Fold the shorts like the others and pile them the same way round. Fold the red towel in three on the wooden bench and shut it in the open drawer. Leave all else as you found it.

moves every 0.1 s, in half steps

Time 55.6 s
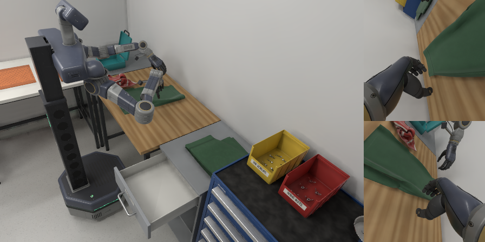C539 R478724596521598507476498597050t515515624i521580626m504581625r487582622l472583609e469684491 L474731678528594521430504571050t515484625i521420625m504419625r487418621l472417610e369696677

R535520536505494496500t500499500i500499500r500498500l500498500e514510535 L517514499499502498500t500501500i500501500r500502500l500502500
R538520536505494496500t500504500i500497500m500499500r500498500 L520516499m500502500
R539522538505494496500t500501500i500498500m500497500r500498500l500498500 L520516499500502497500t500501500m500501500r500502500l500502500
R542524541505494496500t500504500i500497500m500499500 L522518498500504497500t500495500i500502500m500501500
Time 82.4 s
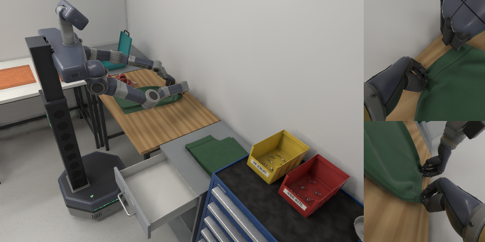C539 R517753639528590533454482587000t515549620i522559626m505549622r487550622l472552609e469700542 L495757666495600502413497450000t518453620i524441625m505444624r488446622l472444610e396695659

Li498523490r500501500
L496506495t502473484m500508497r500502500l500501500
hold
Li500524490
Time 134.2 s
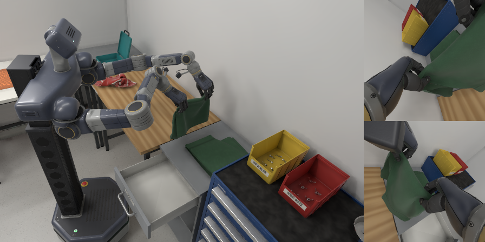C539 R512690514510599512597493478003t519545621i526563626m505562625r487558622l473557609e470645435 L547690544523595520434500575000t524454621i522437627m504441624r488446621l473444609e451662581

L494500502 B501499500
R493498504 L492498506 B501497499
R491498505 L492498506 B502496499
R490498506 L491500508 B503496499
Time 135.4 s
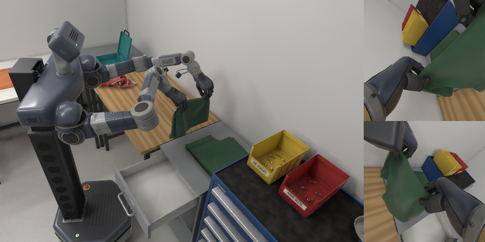C539 R512690514510599512597493477003t519545621i526563626m505562625r487558622l473557609e476645435 L547690545523595519434501575000t524454621i522437627m504441624r488446621l473444609e452665582

R478498524e498496525 L478500526 B507487498
R476498525e498496525 L478500526 B507487498
R478498526500498500500e498498525 L477500529500498500500 B507486498
R476496528 L476498530 B508486497
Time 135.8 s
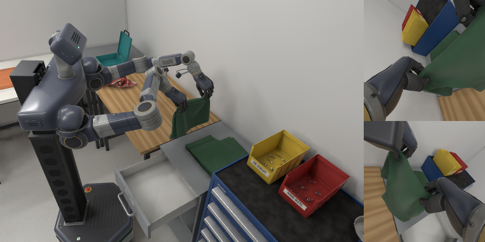C539 R512690514509599512597493477003t519545621i526563626m505562625r487558622l473557609e479644435 L547690545523595519434501575000t524454621i522437627m504441624r488446621l473444609e452666582

R475496529502498499500 L476498530e476500525 B508486497
R476498528 L476498530502498499500 B508486498
R475498529 L474498532 B508485498
R475498529500498500500 L474498532500498500500 B508485497
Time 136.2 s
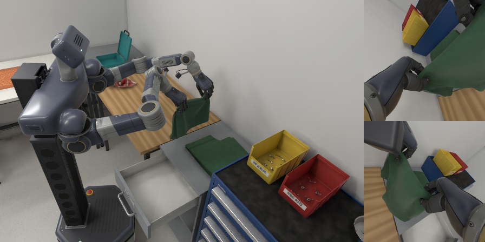C539 R512690514510599512597493477003t519545621i526563626m505562625r487558622l473557609e482645435 L547690545524595519434501575000t524454621i522437627m504441624r488446621l473444609e452667581

R476498528 L474498532 B508485497
R476498528 L476498530501498502500 B508485498
R476498528 L476500530 B508486498
R476498528e492500530 L475500529500498500500 B508486497
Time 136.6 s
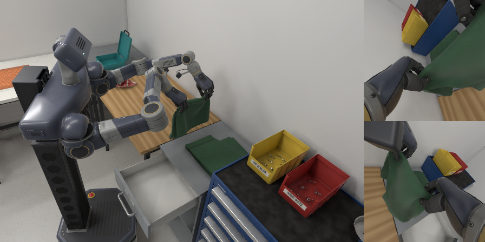C539 R512690514510599512597493477003t519545621i526563626m505562625r487558622l473557609e485645436 L547690544523595520434500575000t524454621i522437627m504441624r488446621l473444609e453668579

R476498528502498499500e490496529 L475498529 B508486497
R475496526 L476498528500498500500 B508486498
R478496524 L478498526 B507487498
R480498522500498500500 L479498525e479498515 B507488498
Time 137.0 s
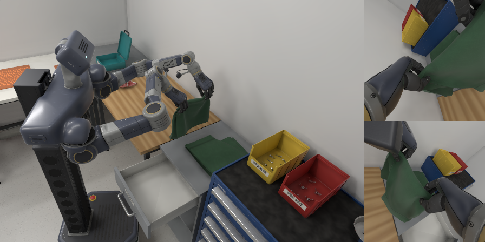C539 R512690514510599512597493477003t519545621i526563626m505562625r487558622l473557609e487645435 L548690544523595519434501575000t524454621i522437627m504441624r488446621l473444609e453670577

R480498522 L481498524500498500500e482498513 B506489498
R481498521 L481498524 B506489498
R483498520 L481498521 B506490498
R483498517 L483498517 B505491499
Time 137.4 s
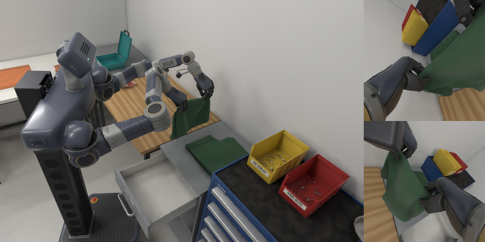C539 R512690514510599512597493477003t519545621i526563626m505562625r487558622l473557609e488646436 L548690544523595519434501575000t524454621i522437627m504441624r488446621l473444609e452670575

R486498514 L486498514 B504492499
R485496513 L486498514500498500500 B504492499
R486496509 L486498512 B504493499
R488498507 L489500509 B503495499
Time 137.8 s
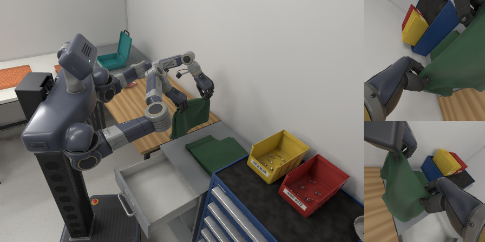C539 R512690513510599512597493477003t519545621i526563626m505562625r487558622l473557609e489646436 L548690544523595519434501575000t524454621i522437627m504441624r488446621l473444609e452671573

R492498506 L492498506 B502496499
R492498506500498500500 L492498506 B502497499
hold
R493496501 L493498501
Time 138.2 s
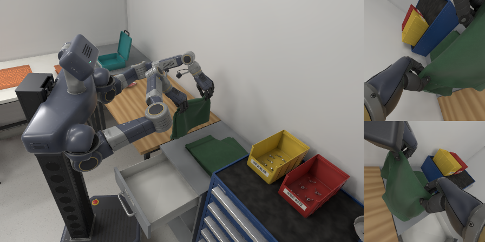C539 R512690513510599512597493477003t519545621i526563626m505562625r487558622l473557609e489646436 L548690544523595519434501575000t524454621i522437627m504441624r488446621l473444609e453671573

R488496505 L490498506 B501498500
R482496507 L484498508502498499500 B504496499
R481498508 L482498510 B507494499
R481498511502498499500 L481500511500498500500 B508493498
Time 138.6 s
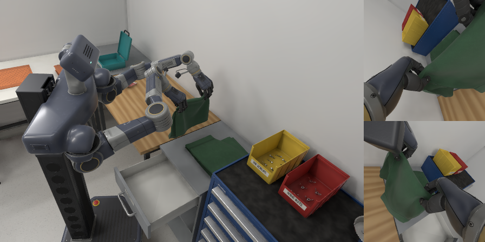C539 R511690514510599512597493477003t519545621i526563626m505562625r487558622l473557609e490647436 L547690545523595520434501575000t524454621i522437627m504441624r488446621l473444609e452672573

R479498512e488494517 L479500515 B509492498
R476498512 L476498515 B509493498
R476496512 L476496512 B508494498
R484496508 L482498510500498500500 B505495499
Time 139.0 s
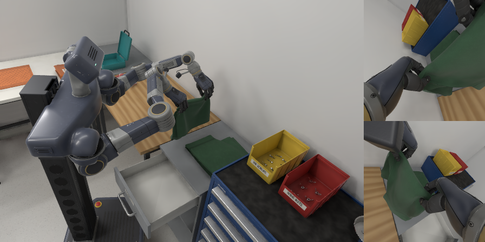C539 R512690514510599512597493477003t519545621i526563626m505562625r487558622l473557609e492646436 L547690545523595519434501575000t524454621i522437627m504441624r488446621l473444609e453673572

R490496503 L490498503
L494498499
hold
R496498498
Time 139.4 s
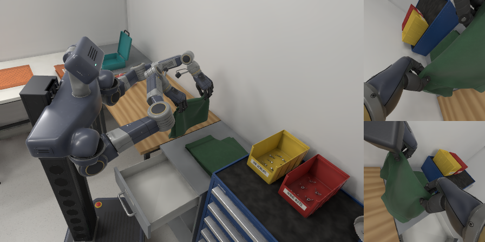C539 R511690514510599512597493477003t519545621i526563626m505562625r487558622l473557609e492646437 L547690545523595519434501575000t524454621i522437627m504441624r488446621l473444609e452673571

hold
hold
hold
hold
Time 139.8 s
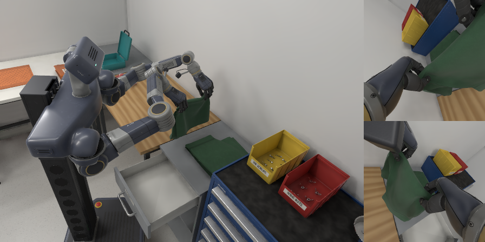C539 R512690514510599512597493477003t519545621i526563626m505562625r487558622l473557609e492646437 L547690545523595519434501575000t524454621i522437627m504441624r488446621l473444609e452673571

hold
R497498497 L497498497500500500500
hold
hold
